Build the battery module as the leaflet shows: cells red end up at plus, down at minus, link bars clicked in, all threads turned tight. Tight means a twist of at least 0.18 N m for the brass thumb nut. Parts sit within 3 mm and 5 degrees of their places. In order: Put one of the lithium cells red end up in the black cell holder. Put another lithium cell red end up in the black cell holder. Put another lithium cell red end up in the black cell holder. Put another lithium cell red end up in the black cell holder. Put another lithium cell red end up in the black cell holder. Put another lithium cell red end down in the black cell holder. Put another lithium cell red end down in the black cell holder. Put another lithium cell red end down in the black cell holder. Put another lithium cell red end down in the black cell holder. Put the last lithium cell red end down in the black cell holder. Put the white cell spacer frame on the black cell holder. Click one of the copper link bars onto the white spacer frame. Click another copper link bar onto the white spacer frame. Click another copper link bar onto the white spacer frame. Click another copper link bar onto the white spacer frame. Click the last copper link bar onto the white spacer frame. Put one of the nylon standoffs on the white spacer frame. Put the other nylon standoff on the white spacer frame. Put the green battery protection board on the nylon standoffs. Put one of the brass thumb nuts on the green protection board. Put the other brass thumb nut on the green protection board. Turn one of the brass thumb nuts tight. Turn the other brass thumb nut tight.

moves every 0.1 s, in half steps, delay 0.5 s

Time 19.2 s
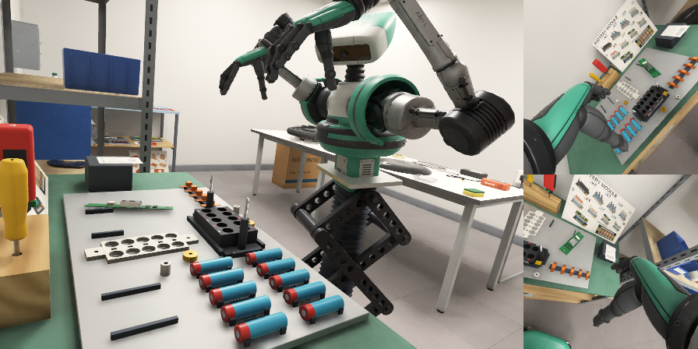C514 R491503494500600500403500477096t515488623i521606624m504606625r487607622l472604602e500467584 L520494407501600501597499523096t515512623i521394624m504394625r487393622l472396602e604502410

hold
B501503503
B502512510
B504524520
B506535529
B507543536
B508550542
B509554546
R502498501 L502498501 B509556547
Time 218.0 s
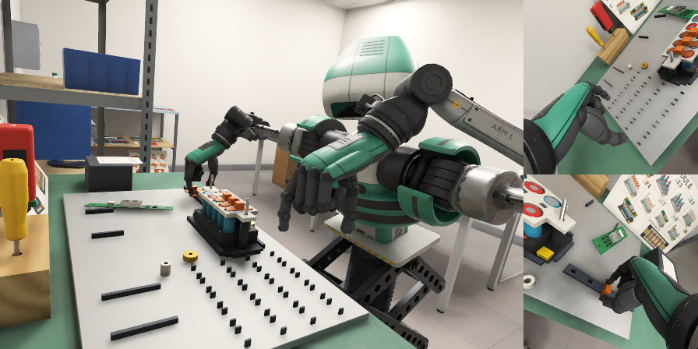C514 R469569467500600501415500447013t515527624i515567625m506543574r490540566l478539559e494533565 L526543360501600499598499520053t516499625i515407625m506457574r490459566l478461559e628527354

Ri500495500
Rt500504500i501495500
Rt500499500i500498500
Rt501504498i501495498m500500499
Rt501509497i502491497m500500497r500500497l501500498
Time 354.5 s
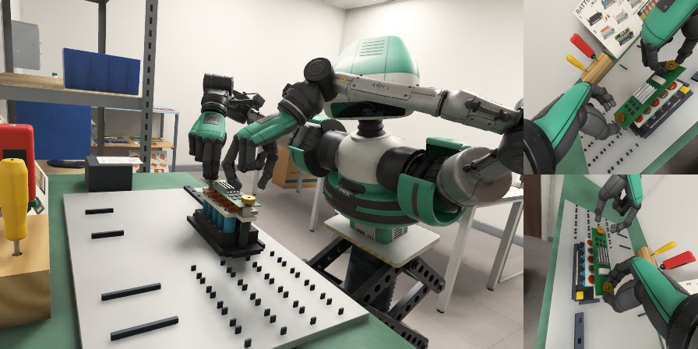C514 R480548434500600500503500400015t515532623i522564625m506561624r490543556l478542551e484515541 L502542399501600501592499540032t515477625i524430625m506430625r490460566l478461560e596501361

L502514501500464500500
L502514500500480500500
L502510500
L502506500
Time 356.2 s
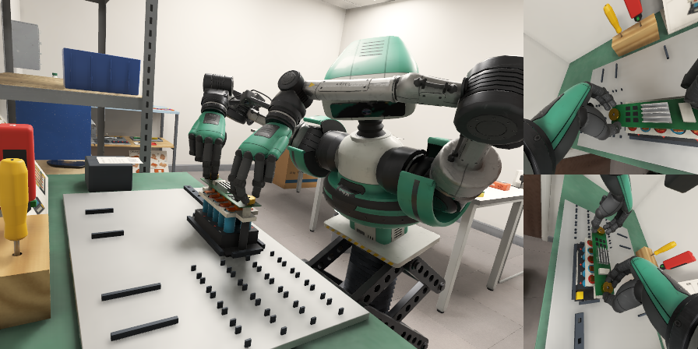C514 R480548434500600500503500400015t515532623i522564625m506561624r490543556l478542551e484515541 L503548400502600500553499585032t515477625i524430625m506430625r490460566l478461560e585494370

Rt501500500i500499500m500499500 Lt500490498i500503500m500504499r500500499l501500499
Rt500499500i500501500m500501500 L502500500t500498500i500501500m500502500r500500501l501500500
Rt500499500i500502500m500502500 L502502500t500493498i500504499m500504499r500500499
Rt500499500i500502500m500502500 L502504500t499504501i500500501m500499501r500500501e501494504
Rt500498500i500503500m500502500 L502506500
Rt501497500m500503500
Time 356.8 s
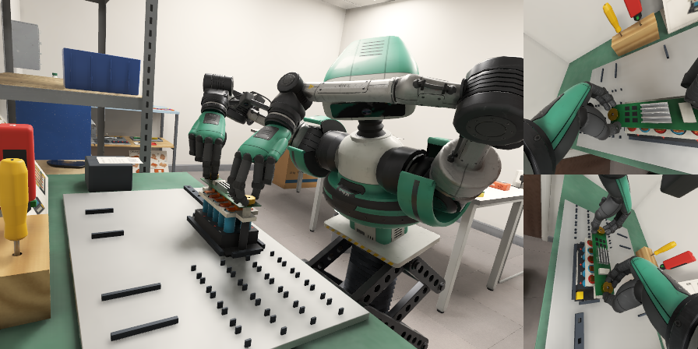C514 R481548434500600500503500400016t515532623i522565625m506561624r490543556l478542551e484515541 L502549399502600500553500585031t516476625i524430625m506430625r490460566l478461560e584494370

Ri500501500 Lt500502500i500499500
Ri500498500 L500504500t500502500
Rt500498500i500498500m500501500r500499502l500499501 Li500498500
Ri501500500m500501500r500498506l501498505 Li500498500
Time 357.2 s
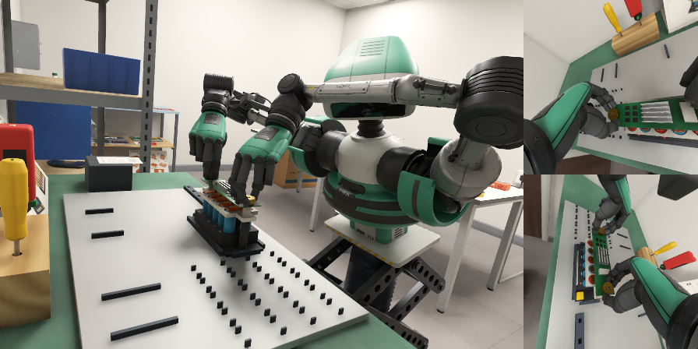C514 R481548434500600500503500400021t514529624i523567625m506564624r490543556l478542551e484515541 L503549399502600499553500585025t515472624i524433625m506433625r490460566l479461559e585493370

Rm500502500r500498504l500499504
R498498500t500499501m501502501r500497504l500499503
Rr500498504l500500502
R498500500
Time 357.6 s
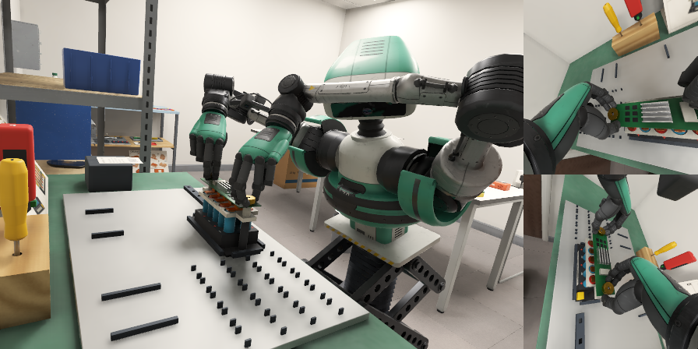C514 R481548434500600500503500400025t515527624i523567625m506567624r490543556l478542551e484515541 L503549399501600499553500585027t515474624i524433625m506432626r490460566l479461560e585493370

hold
Rr500500502l500500502
Lt501502501
Rr500501501 L500502500t500496500i500504500m500505500
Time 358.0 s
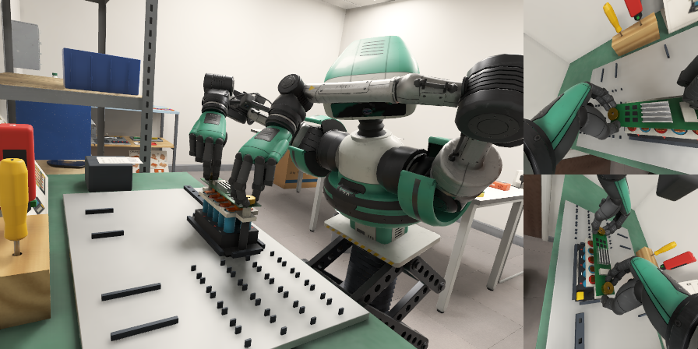C514 R481548434500600500503500400029t515525624i524568625m506569625r490540562l478540556e484515541 L503549399501600499553500585028t515474624i524432625m506432625r490460566l479461560e585493370

Rr500501501l501499502 L500498500500502498500
L500498500500504500500t500495500i500505500m500506500
L500498500500506500500t500495500i500505500m500506500
L500498502500506500500t500499500i500501500m500501500
L500498502500506500500t501486496i499507498m500506497r500500498l500500499
L500500502500510500500t503472489i498513495m499513493r500500497l500500497
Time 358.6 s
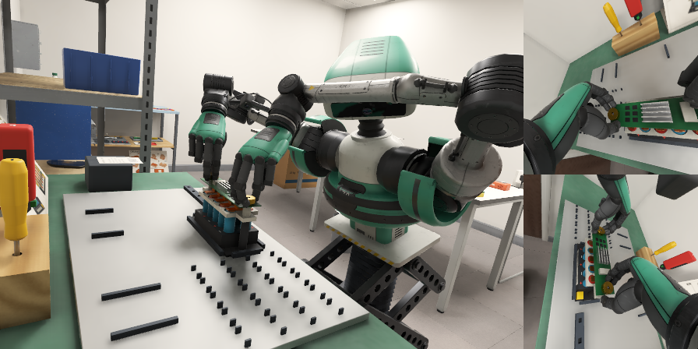C514 R481548434500600500503500400029t515525625i524568625m507569625r490540565l478540558e484515541 L503549399502600500553499585025t515474625i524433625m506434626r490460566l479461560e585493370

L500498502500516500500t504464483i497519493m499518491
L500498500500522500500t504466484i497518493r500500497
L500498500500530502500t504466484i497520493m500518492r500500497l501499498
L500498500500534502500t502472489i497516495m500514494l501499498
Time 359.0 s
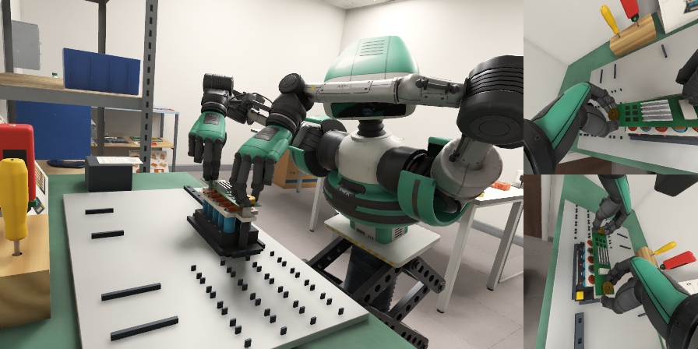C514 R481548434500600500503500400029t515525625i524568625m507569625r490540566l479539560e484515541 L503549399502600499556499583020t515471625i524435626m506437626r490460566l479461560e585493369

L500498502500534500500r500500497l501499498
L500498502500528500500t499469486i497519493m499515493l500500498
L500498502500518500500t499466484i497521492m500517492r500499497l500500498
L500498502500510500500t497466484m500516492l500500498
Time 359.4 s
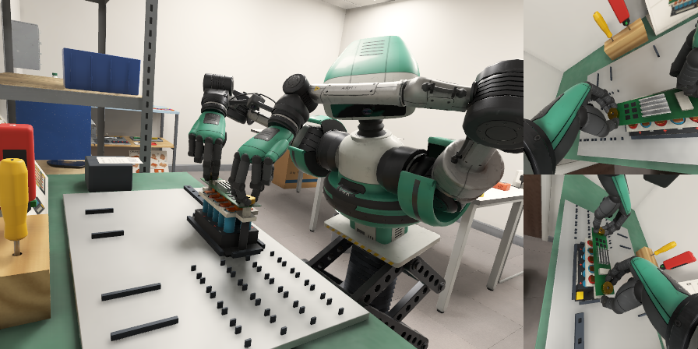C514 R481548434500600500503500400029t515525625i524568625m507569625r490540566l479539560e484515541 L503549399502600499567499574015t516468624i524436625m505439625r490460563l479461557e589496366

L499498504500508500500r500499498l500499498
Lr500499498e504496501
hold
Lt495467484r500499499l500499499
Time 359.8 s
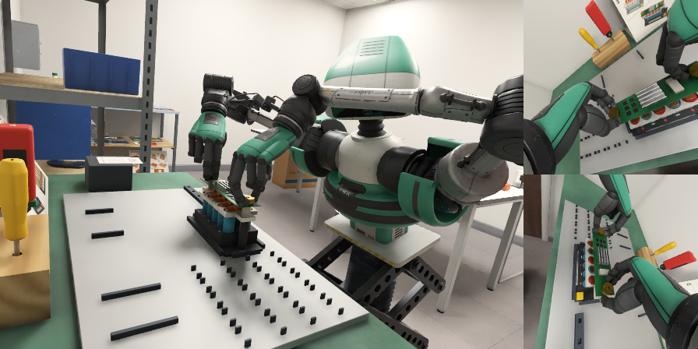C514 R481548434500600500503500400029t515525625i524568625m507569625r490540566l479539560e484515541 L503549399502600499582499557014t520467624i525436626m505440625r490460560l479460554e593499363

hold
Lt494467484m500515492r499499499
L500498502500506500500
L500498502500514500500
